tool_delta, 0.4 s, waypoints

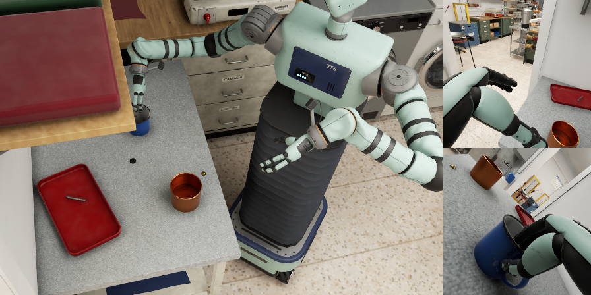R -192 1332 1175, -1 94 -35, -4 -35 -93, 18, tips 13 24 105, 17 55 105, 3 55 105. L 206 1039 778, -68 65 32, 43 0 90, 81, tips 13 10 103, 18 -89 104, 3 -89 105. Camera 2277, 6 79 60, 100 -7 0

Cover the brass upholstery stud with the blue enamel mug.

R500500500500500500486t500508500i500492500m500492500 L500500500500500500500
